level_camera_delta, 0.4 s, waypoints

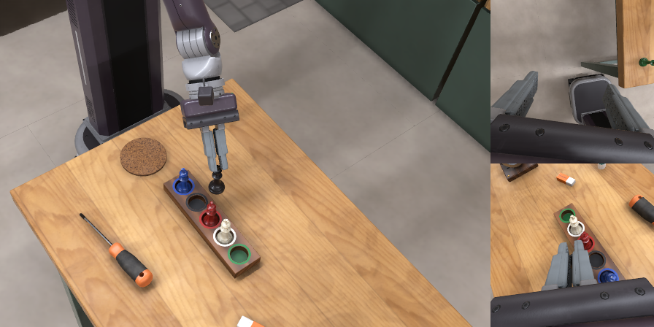R 19 950 678, 20 70 -68, -96 1 -27, 9. L 287 860 1075, 0 95 -31, -94 -11 -33, 94. Camera 1084, 6 81 58, 100 -7 0

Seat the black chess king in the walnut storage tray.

R463519483500512501491 L500500500
